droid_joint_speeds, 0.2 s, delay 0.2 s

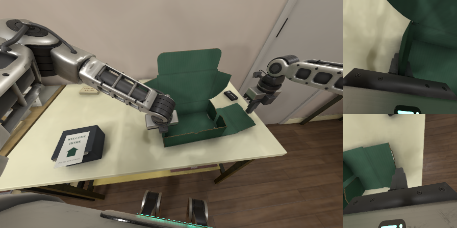R joints 91 46 -103 77 93 -79 11, 521 -295 52, 0 0 -100, 33 -94 0, 0. L joints 98 23 -120 118 62 -74 123, 399 94 21, 36 14 -92, 34 -94 -1, 9. Torso joints 345. Base. Head 8 49. Camera 115 11 436, 65 9 -75, 14 -99 0

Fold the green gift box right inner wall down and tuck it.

[-0.14, -0.04, 0.00, -0.12, -0.04, 0.11, -0.06, 1.00, 0.00, 0.00, 0.00, 0.00, 0.00, 0.00, 0.00, 0.96, 0.000, 0.000, 0.000, 0.00, 0.00, 0.00]
